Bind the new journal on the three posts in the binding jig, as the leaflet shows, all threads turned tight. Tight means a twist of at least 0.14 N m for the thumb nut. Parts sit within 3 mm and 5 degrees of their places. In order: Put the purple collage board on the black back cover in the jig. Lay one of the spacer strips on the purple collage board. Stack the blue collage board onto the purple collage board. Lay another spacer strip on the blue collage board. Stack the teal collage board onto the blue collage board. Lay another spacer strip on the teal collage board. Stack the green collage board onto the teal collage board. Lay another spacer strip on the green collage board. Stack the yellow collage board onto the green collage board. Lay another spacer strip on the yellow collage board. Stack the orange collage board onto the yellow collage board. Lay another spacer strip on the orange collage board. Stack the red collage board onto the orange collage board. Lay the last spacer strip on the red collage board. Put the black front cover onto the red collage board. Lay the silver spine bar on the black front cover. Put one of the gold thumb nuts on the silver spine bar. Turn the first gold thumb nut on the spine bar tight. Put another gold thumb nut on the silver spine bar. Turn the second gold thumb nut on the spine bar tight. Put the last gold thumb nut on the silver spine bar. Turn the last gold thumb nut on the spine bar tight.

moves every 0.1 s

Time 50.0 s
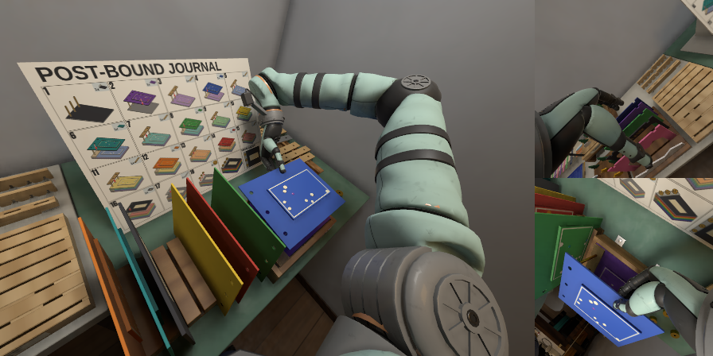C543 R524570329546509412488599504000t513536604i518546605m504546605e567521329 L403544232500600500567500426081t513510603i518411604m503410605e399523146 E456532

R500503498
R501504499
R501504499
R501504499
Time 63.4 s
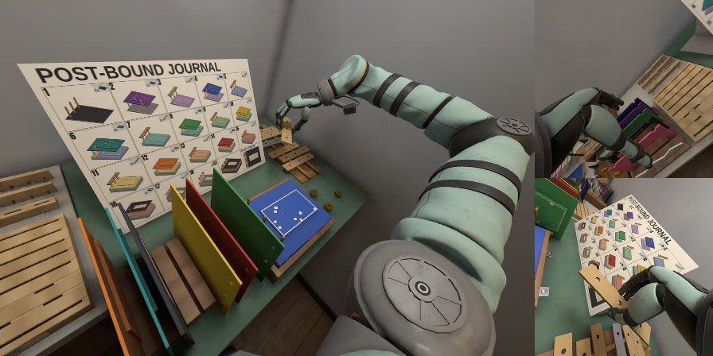C543 R529565367485599495401485501023t514522604i517557605m503557605e598524311 L403544232500600500568500426081t513510603i518411604m503410605e399523146 E456532

R498492447499482501500e513498485
R497494447499482501500
R495496448498483501500
R493497448498484501500
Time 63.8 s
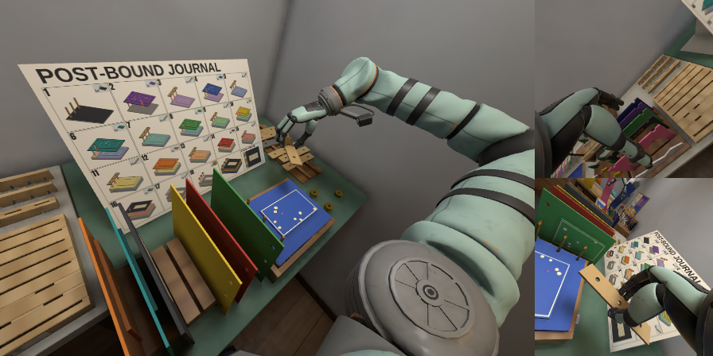C543 R528563345486599491404484476023t514522604i517557605m503557605e604523303 L403544232500600500568500426081t513510603i518411604m503410605e399523146 E456532

R491499448499484501500
R490500448499483501500
R489502448499483502500
R487503449499484502500e501504501
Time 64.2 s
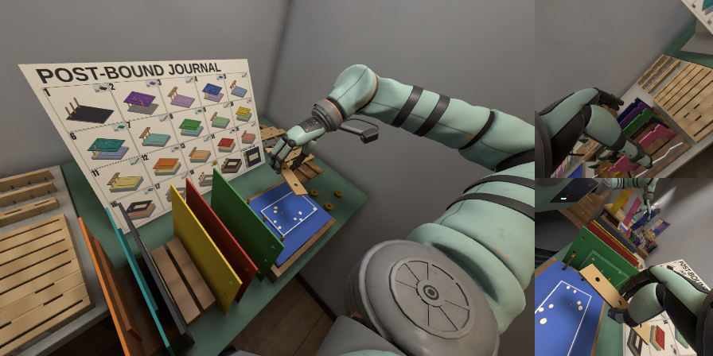C543 R523564322487598488413483454023t514522604i517557605m503557605e607522299 L403544232500600500568500426081t513510603i518411604m503410605e399523146 E456532

R486504451499484501500
R486505455499485501500
R489505464499488501500
R492504475499493501500
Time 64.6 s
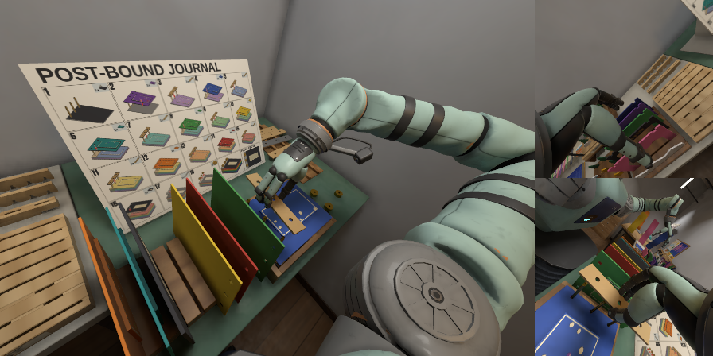C543 R518566304489598485425482437023t514522604i517557605m503557605e606523301 L403544232500600500568500426081t513510603i518411604m503410605e399523146 E456532

R496502486499497501500
hold
hold
hold
hold
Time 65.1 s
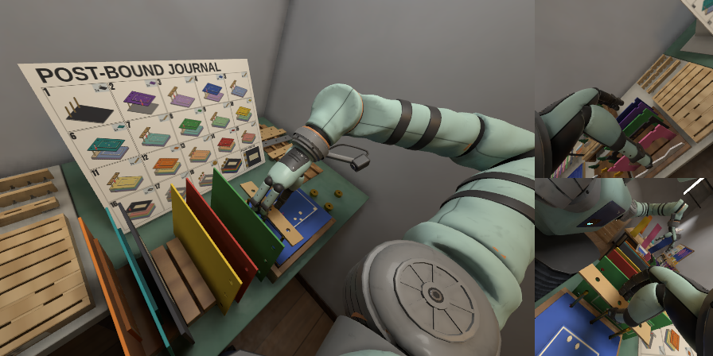C543 R516567300489598484427481435023t514522604i517557605m503557605e605523302 L403544232500600500568500426081t513510603i518411604m503410605e399523146 E456532

hold
R500499501
hold
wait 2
R501499499501499500500
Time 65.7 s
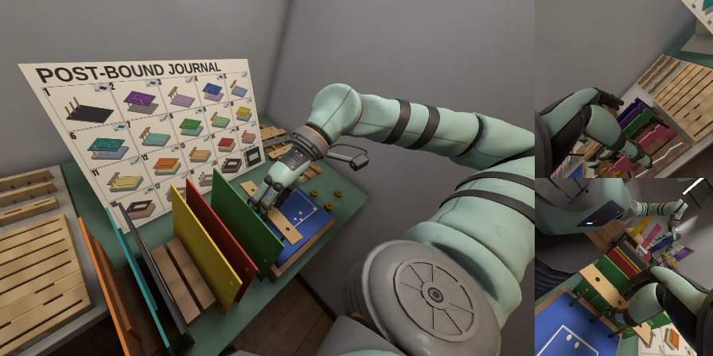C543 R516567301489598483427480435023t514522604i517557605m503557605e605523302 L403544232500600500568500426081t513510603i518411604m503410605e399523146 E456532

R501502499502497501500
R500504499502496501500
R500504499502496501500
R500504499502497501500
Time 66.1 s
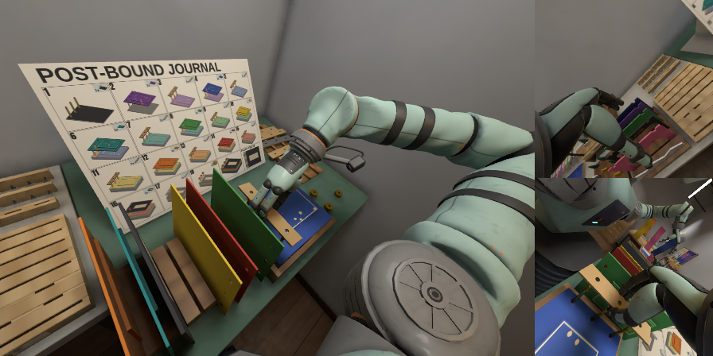C543 R516569301488598486430481431023t514522604i517557605m503557605e605523303 L403544232500600500568500426081t513510603i518411604m503410605e399523146 E456532

R501504499
R501504499
R501504499
R501503499
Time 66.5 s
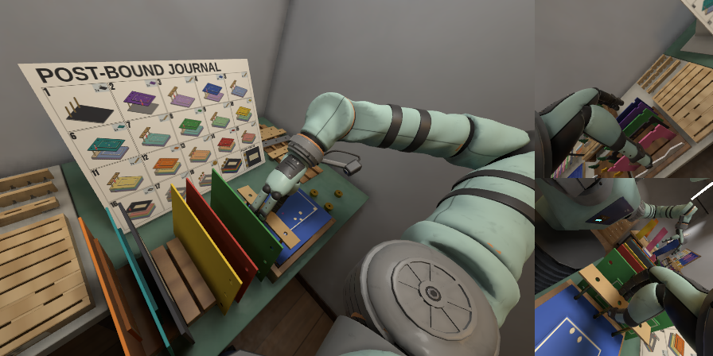C543 R516572301488598486431482430023t514522604i517557605m503557605e604523304 L403544232500600500568500426081t513510603i518411604m503410605e399523146 E456532

R500502499
R500502499
R501502499
R501502500
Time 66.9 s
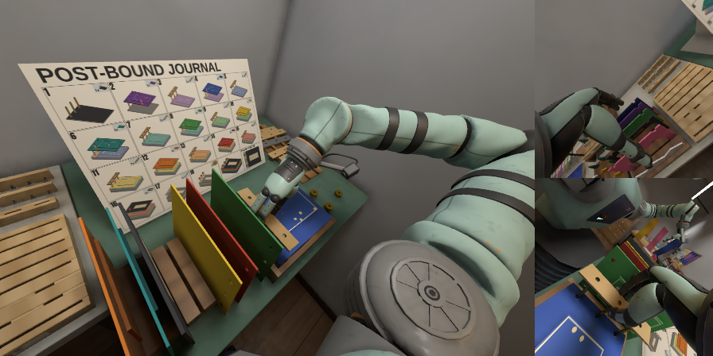C543 R516573301488598486431482430023t514522604i517557605m503557605e604523304 L403544232500600500568500426081t513510603i518411604m503410605e399523146 E456532

R501502500
R500502499
R500502499
R501502499
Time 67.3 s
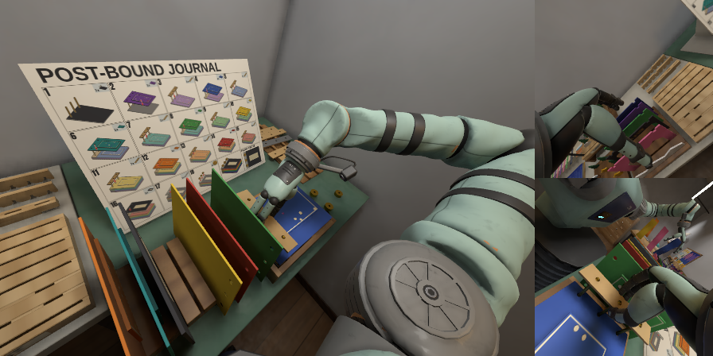C543 R516575301488598486431482430023t514522604i517557605m503557605e604523304 L403544232500600500568500426081t513510603i518411604m503410605e399523146 E456532

R501502499
R501502499
R501502499
R501503500499500501500
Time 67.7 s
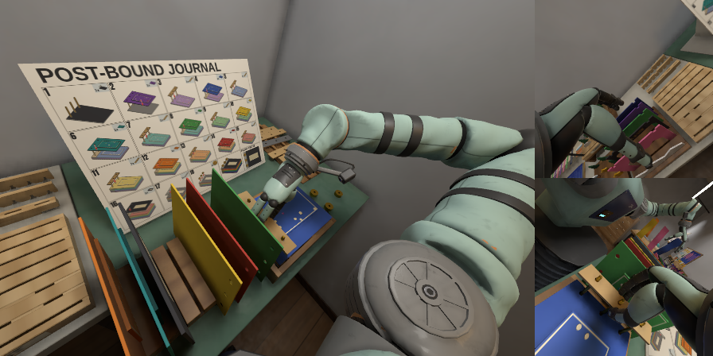C543 R516577301488598486431482430023t514522604i517557605m503557605e604523304 L403544232500600500568500426081t513510603i518411604m503410605e399523146 E456532

R501504500499500502500
R501504500499500502500
R501504500498500502500
R501504500497500503500
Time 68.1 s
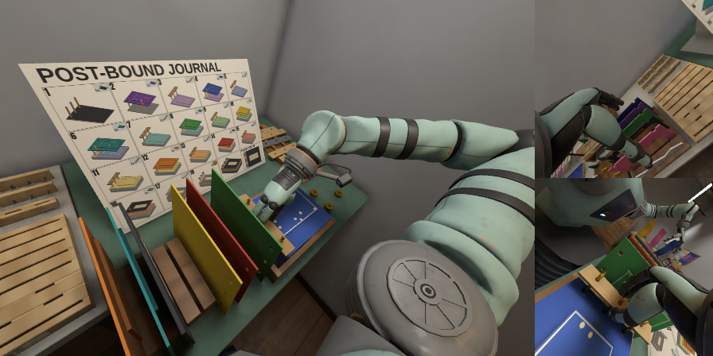C543 R516579301485598484432478430023t514522604i517557605m503557606e604523305 L403544232500600500568500426081t513510603i518411604m503410605e399523146 E456532

R501504500498500503500
R501504500498500503500
R502505500497500503500
R502505500497500503500
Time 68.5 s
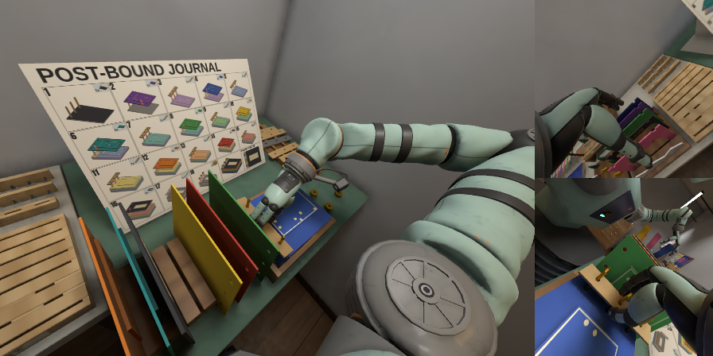C543 R516581301480596480433472431022t514522604i517558605m503557606e604524305 L403544232500600500568500426081t513510603i518411604m503410605e399523146 E456532

R501504500
R501504499500500501500
R501504499500500501500
R501504499
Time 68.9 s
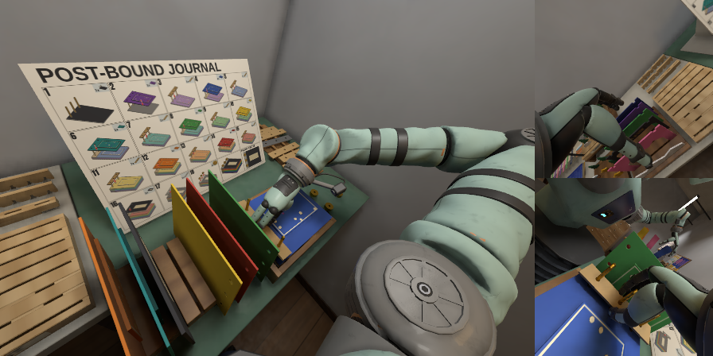C543 R516584301478595478434469432023t514522604i517558605m503557606e603524305 L403544232500600500568500426081t513510603i518411604m503410605e399523146 E456532

hold
R501500500
hold
hold
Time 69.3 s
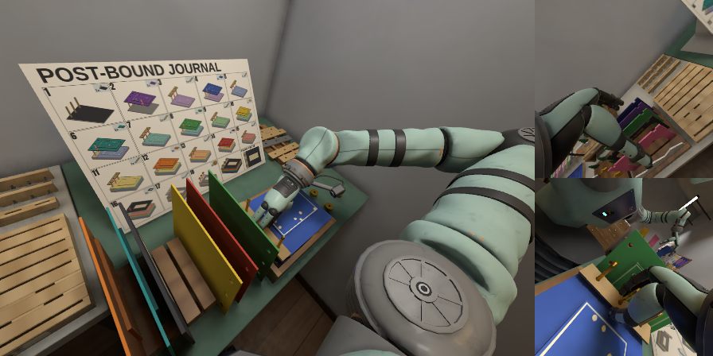C543 R516585301478595478434469432022t514522604i517558605m503557606e603524306 L403544232500600500568500426081t513510603i518411604m503410605e399523146 E456532

R501499499499500500500t501510498i500494499m500495499
Rt500501500i500499500m500499500
Rt500499500i500501500m500501500
Rt500498500i500501500m500501500
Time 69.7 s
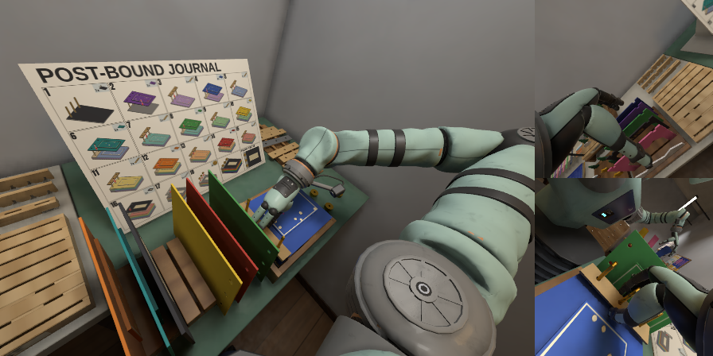C543 R516585301478595477434468432025t514522604i517560605m503559606e603524306 L403544232500600500568500426081t513510603i518411604m503410605e399523146 E456532

Rt500497500i500502500m500502500
hold
Rt500497500m500502499
Rt500496500
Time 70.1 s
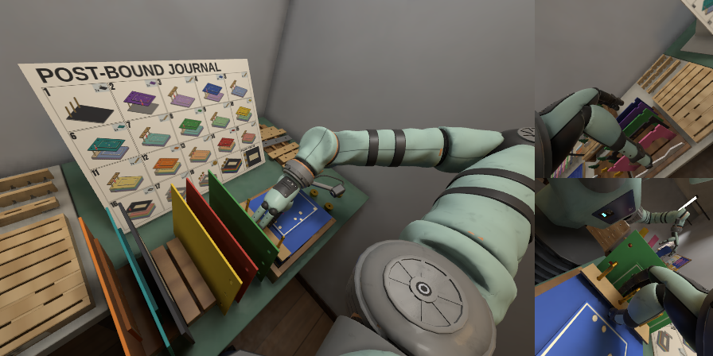C543 R516585301478595477434468432028t514521604i517561605m503561606e603524306 L403544232500600500568500426081t513510603i518411604m503410605e399523146 E456532

R500498500
R500496500i500499499
R500489499t500497500
R501478499t500499501
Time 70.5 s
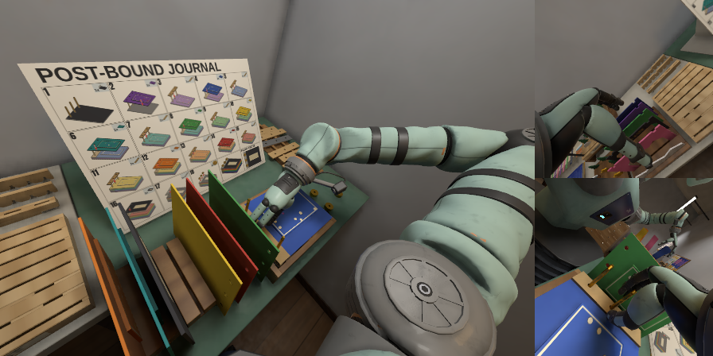C543 R516581301478595477434469432031t514517604i517560605m503561605e603524305 L403544232500600500568500426081t513510603i518411604m503410605e399523146 E456532

R501471499t499500501i500500501e505502494
R500469499i501501501
R500475499
R500487499
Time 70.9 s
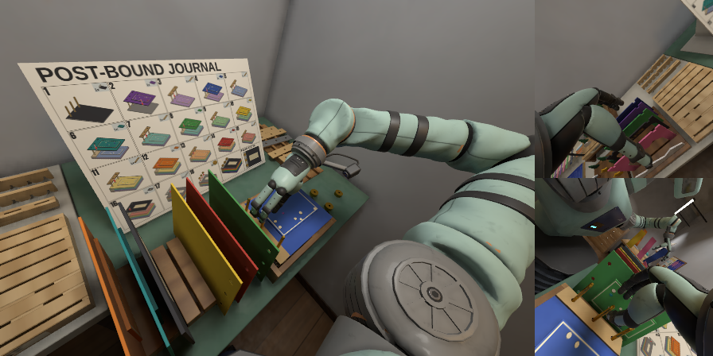C543 R516570301478595478434469432031t513517605i518561606m503561605e606524302 L403544232500600500568500426081t513510603i518411604m503410605e399523146 E456532

hold
R501498499
hold
R501491499t500505500i500494500m500495500
R502476500
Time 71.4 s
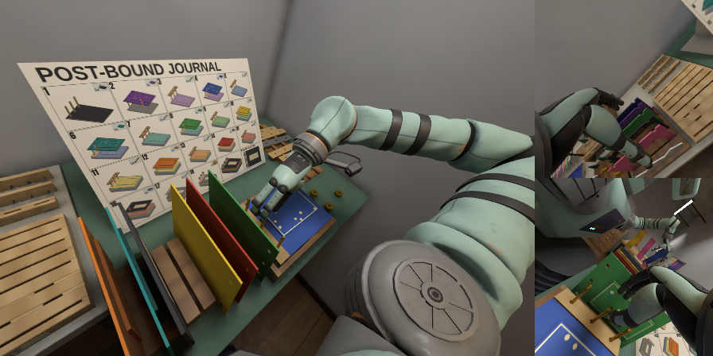C543 R517569301478595477434468432030t513518605i518560606m503561605e606524302 L403544232500600500568500426081t513510603i518411604m503410605e399523146 E456532

R497464498500500499500t500505500i500494500m500495500
R488461492500499496500t500505500i500495500m500495500
R477468484499499494500t500504500m500495500
R466480478499499493500t500504499i500497499m500498499
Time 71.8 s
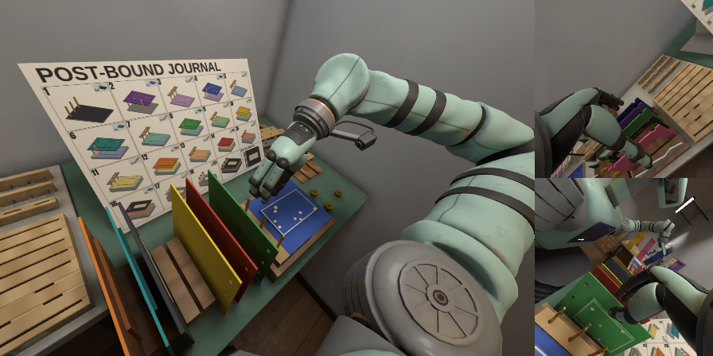C543 R511554298484596477433472431016t513524605i518553606m503554605e602523307 L403544232500600500568500426081t513510603i518411604m503410605e399523146 E456532

R460490475499499493500t500501500i500499500m500498500
R459497473499499493500t500501500
R459501473499499494500e448499535
R458503474499500495500
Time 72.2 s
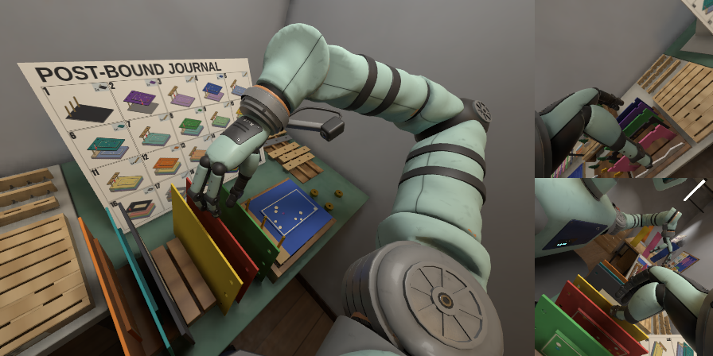C543 R494552287496597476431480430013t513526604i518552606m503552605e582523323 L403544232500600500568500426081t513510603i518411604m503410605e399523146 E456531

R458504475499500495500
R459505475499499495500
R463505477499499495500
R470505482500500496500
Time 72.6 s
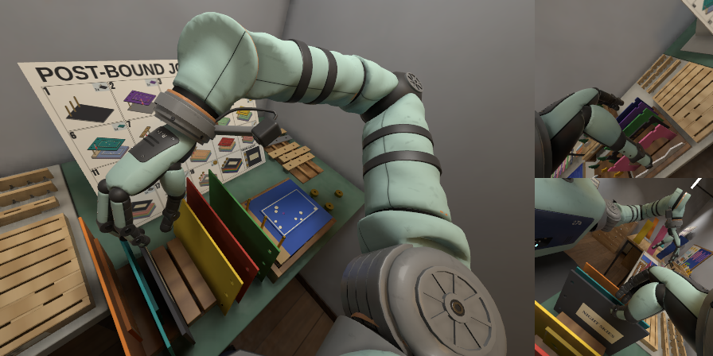C543 R477555277506597475431485429013t513526605i518552606m503552605e557522332 L403544232500600500568500426081t513510603i518411604m503410605e399523146 E456532

R480503488500500498500
R492501494
hold
hold
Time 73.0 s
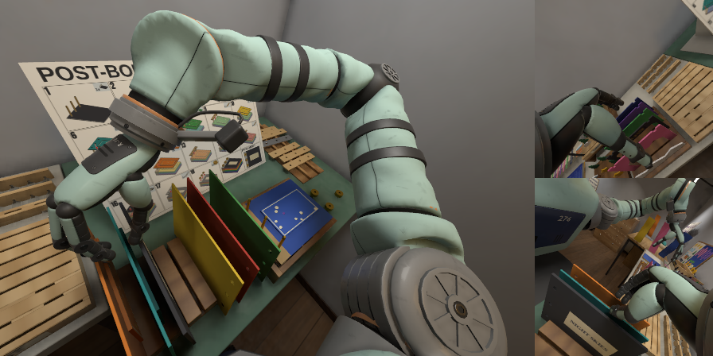C543 R472556274508596475430487429013t513526605i518552606m503552605e550521332 L403544232500600500568500426081t513510603i518411604m503410605e399523146 E456532

R501499500500500500500
hold
hold
R501500498503503506500
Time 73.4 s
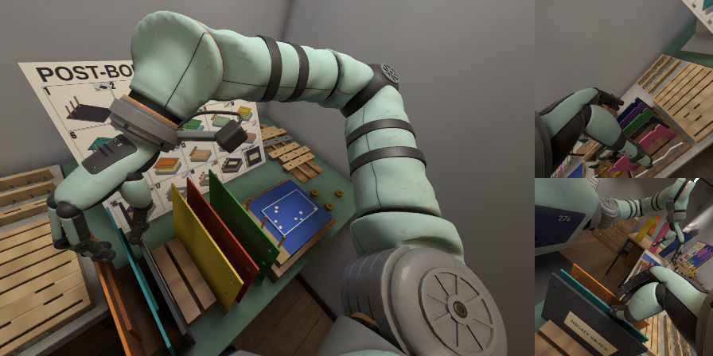C543 R472556274508596475430487429013t513526605i518552606m503552605e549521332 L403544232500600500568500426081t513510603i518411604m503410605e399523146 E456532

R502501498506506513500
R503501498507507516500
R502502497506507514500
R501504498503504509500
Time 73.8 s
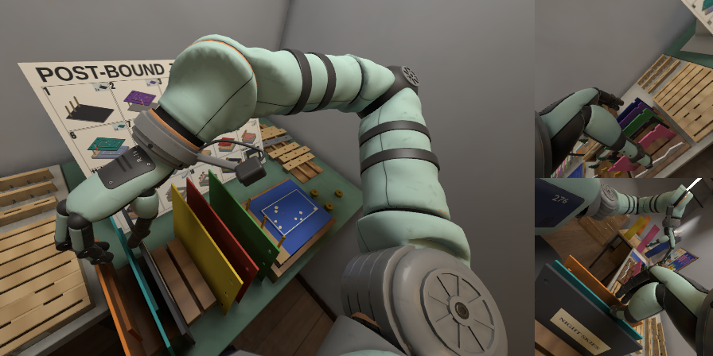C543 R471557274486598484427479435013t513526605i518552606m503552605e557520331 L403544232500600500567500426081t513510603i518411604m503410605e399523146 E456532

R501506499501501503500
R501506499
R501503500
R502501500
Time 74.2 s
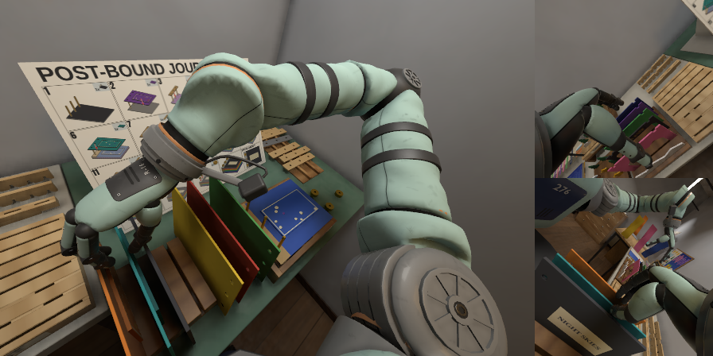C543 R471560274483597485427478435013t513526605i518552606m503552605e558521331 L403544232501600500567500426081t513510603i518411604m503410605e399523146 E456532

R503499501
R505498503
R506498504
R507499505
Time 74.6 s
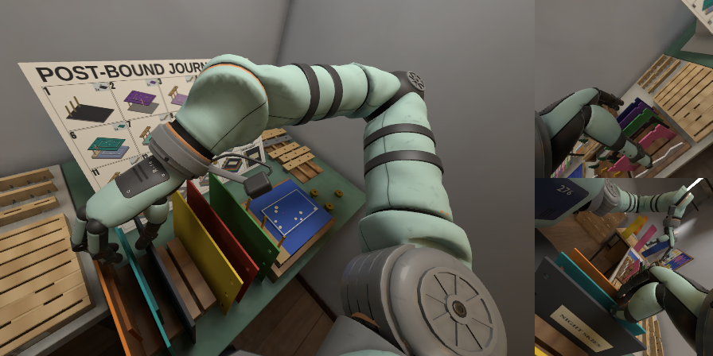C543 R473560275483597485427478435013t513526604i518552606m503552605e561521331 L403544232500600500567500426081t513510603i518411604m503410605e399523146 E456532

R507498504
R505493502
R502489500500500499500
R497491499497497494500
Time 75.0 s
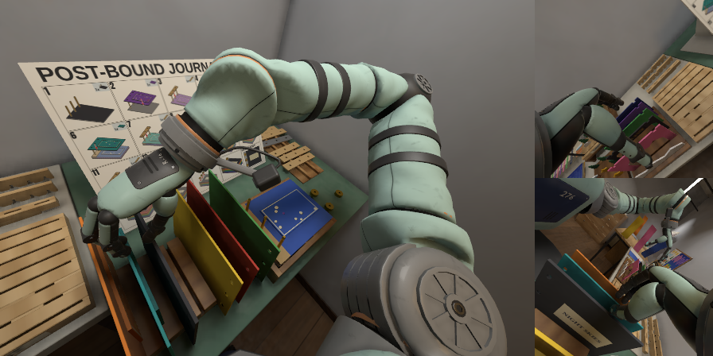C543 R474558276484598485427478435012t513527604i518552606m503552605e563521330 L403544232500600500568500426081t513510603i518411604m503410605e399523146 E456532

R494495498494494488500
R492496497493494486500
R492496496493494487500
R496497497496496492500
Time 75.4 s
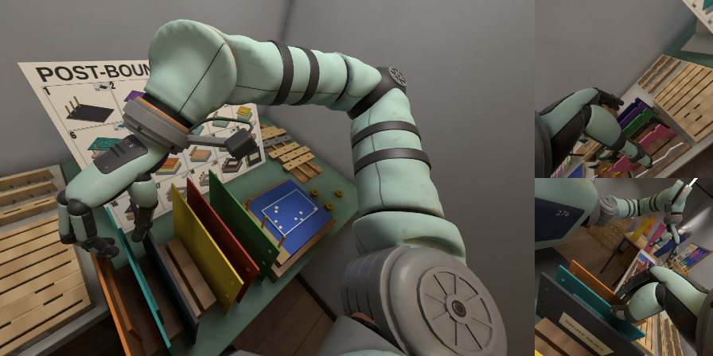C543 R472556275504597475430485431013t513527604i518552606m503552605e551522332 L403544232500600500568500426081t513510603i518411604m503410605e399523146 E456532

R500498499499499497500
hold
hold
hold
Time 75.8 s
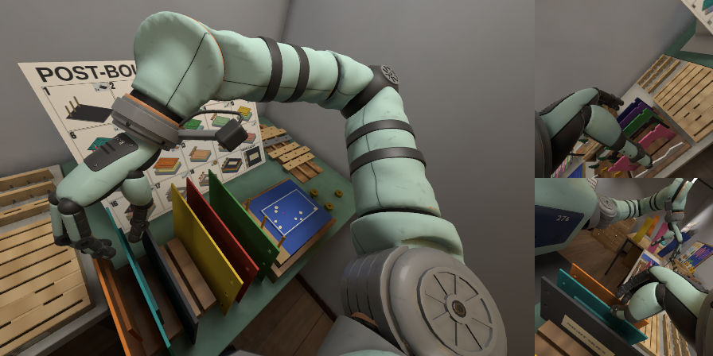C543 R471556275507596474430486430013t513527604i518552606m503552605e550522332 L403544232500600500568500426081t513510603i518411604m503410605e399523146 E456532

hold
R503505500
R505510501499499501500
R504510501
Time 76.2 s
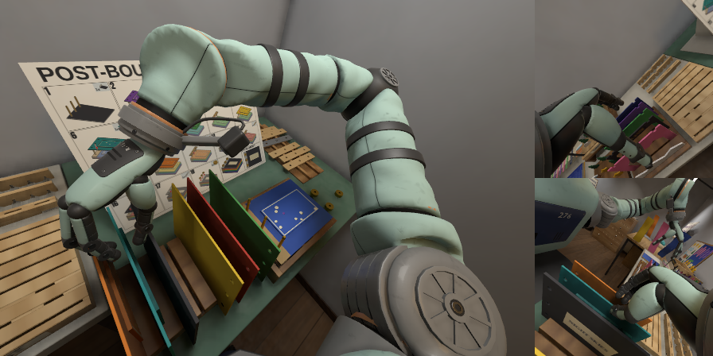C543 R472559275507596473430485430013t513527604i518552606m503552605e551523333 L403544232500600500568500426081t513510603i518411604m503410605e399523146 E456532

R503509500
R502508499
R500507499
R498506498502500498500e493497499
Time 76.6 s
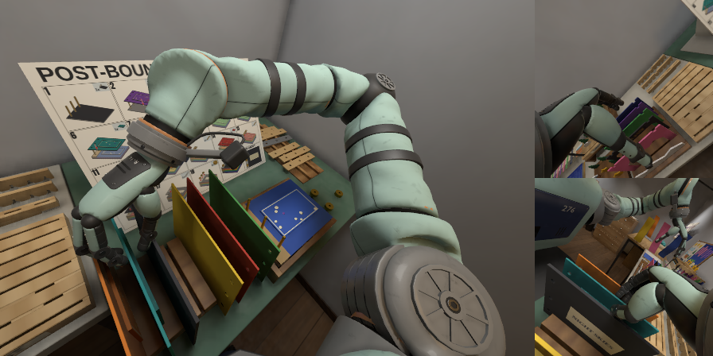C543 R472563275507596473431485430011t513528604i518552606m503552605e551525333 L403544232500600500568500426081t513510603i518411604m503410605e399523146 E456532

R498505496504500496500
R497503495505500495500t499497501
R497503496505500495500
R498501498503501497500
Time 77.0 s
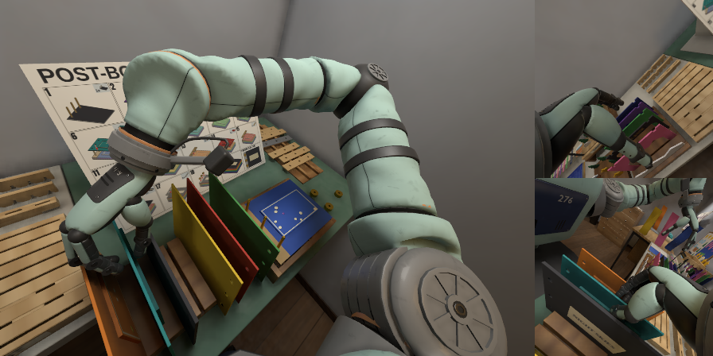C543 R471565274514597479430495429013t513526605i518552606m503552605e545522333 L403544232500600500568500426081t513510603i518411604m503410605e399523146 E456532

hold
Rt500501500
hold
hold
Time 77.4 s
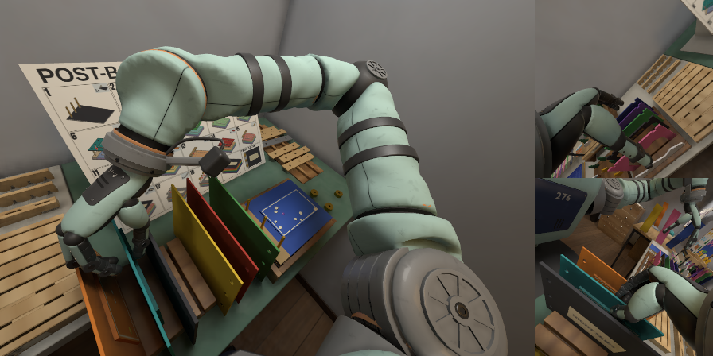C543 R470565274515597480429496429013t513527605i518552606m503552605e545522332 L403544232500600500568500426081t513510603i518411604m503410605e399523146 E456532

hold
Rt500507500i500494500m500495500
hold
Rt500507500i500493500m500494500
Rt500506499i500493499m500494499
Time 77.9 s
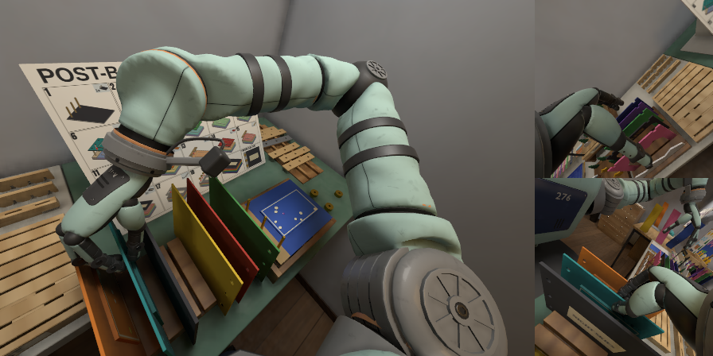C543 R471565274514597480429496429001t513533605i518547606m503547606e545522332 L403544232500600500568500426081t513510603i518411604m503410605e399523146 E456532

Ri500495499
Rt501511496i499493497m500498498
Rt502520491i498489494m501496497
Rt503526487i498485492m501494496
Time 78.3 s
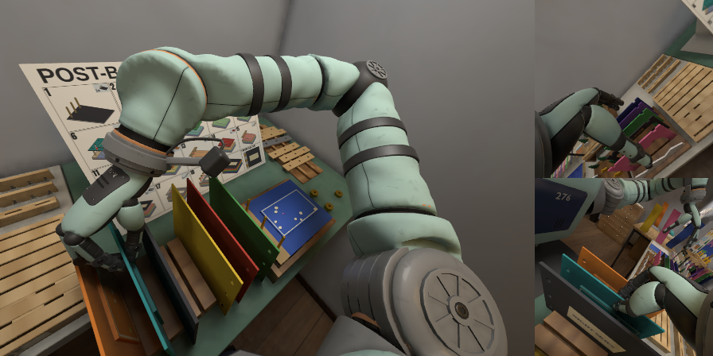C543 R471565274515597480429496429000t513535604i517545605m503545605e545522332 L403544232500600500568500426081t513510603i518411604m503410605e399523146 E456532

Rt503524488i499484492
Rt503523489i499483492m500493496
hold
R502499499
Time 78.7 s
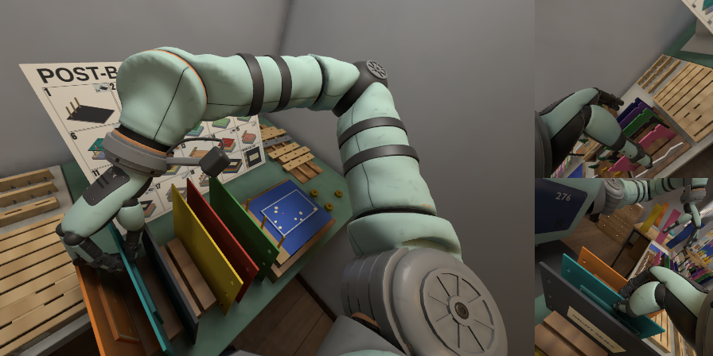C543 R471565274514597480429496429000t513535604i518545605m503545604e545522332 L403544232500600500568500426081t513510603i518411604m503410605e399523146 E456532

hold
hold
Rt504523489m501493497
Ri499488495
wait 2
Ri498487494
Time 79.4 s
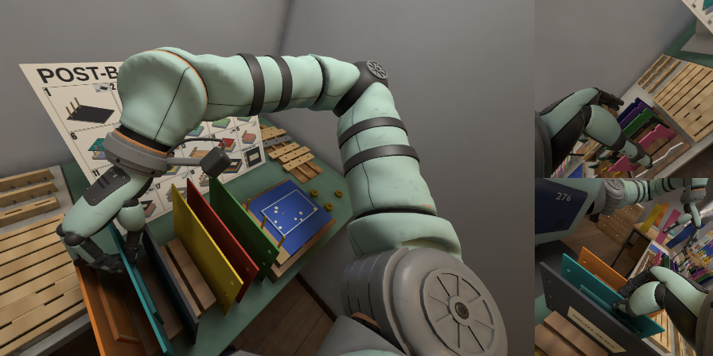C543 R471565274514597480429496429000t513536604i519546606m504546605e545522332 L403544232500600500568500426081t513510603i518411604m503410605e399523146 E456532

Rt503522489
hold
hold
hold
R502485500
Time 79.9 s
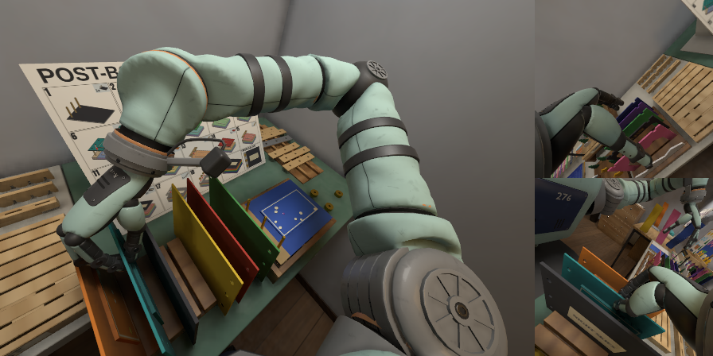C543 R471565274514597480429496429000t513536604i517546605m504546605e545522332 L403544232500600500568500426081t513510603i518411604m503410605e399523146 E456532

R502470500
R502457500
R502449500
R502446500
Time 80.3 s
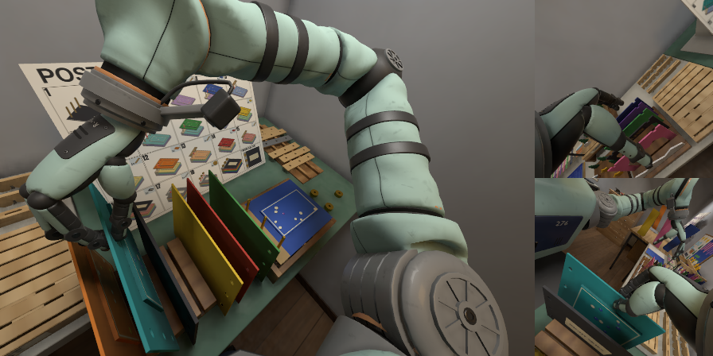C543 R471548274514597480429496429000t513536604i517546606m504545605e546516330 L403544232500600500568500426081t513510603i518411604m503410605e399523146 E456532

R502446501
R502446502500500499500
R503446504500501498500
R506448510500504495500
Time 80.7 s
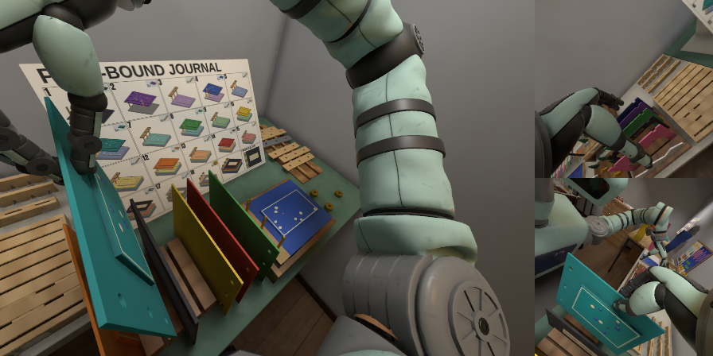C543 R472525275516597480429497430000t513536604i517546606m504545605e545507326 L403544232500600500568500426081t513510603i518411604m503410605e399523146 E456532

R509452516499507491500
R512463523499509488500
R514476529499510487500
R517489533500511486500
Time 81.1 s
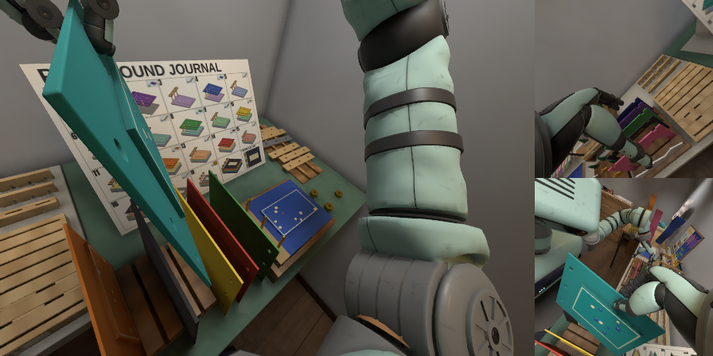C543 R477508285528593475421508439000t513536604i517546606m504545605e545501323 L403544232500600500568500426081t513510603i518411604m503410605e399523146 E456532

R518499534500512485500
R519507533499512485500
R520514533500511485500
R520519532500511485500
